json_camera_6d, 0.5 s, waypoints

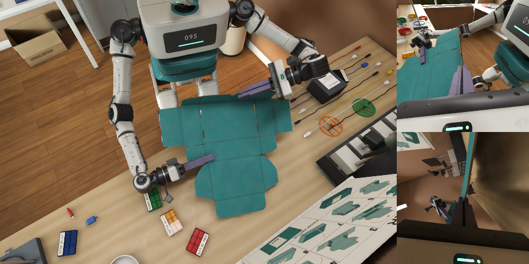R 45 95 865, 92 -33 22, -21 6 98, 3. L 157 -137 848, -86 27 43, -17 -95 27, 3. Base. Camera 929, 0 -44 -90
{"right": {"position": [0.045, 0.095, 0.865], "rotation": [0.336, 0.942, 0.009, -0.207, 0.065, 0.976], "gripper": 0.003}, "left": {"position": [0.157, -0.137, 0.848], "rotation": [-0.482, -0.158, -0.862, -0.168, -0.949, 0.268], "gripper": 0.003}, "base": [0.000, 0.000, 0.000]}

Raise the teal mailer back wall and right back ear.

{"right": {"position": [0.051, 0.099, 0.855], "rotation": [0.425, 0.742, -0.518, -0.072, 0.599, 0.798], "gripper": 0.000}, "left": {"position": [0.150, -0.126, 0.875], "rotation": [-0.507, -0.187, -0.841, -0.192, -0.927, 0.322], "gripper": 0.000}, "base": [0.000, 0.000, 0.000]}
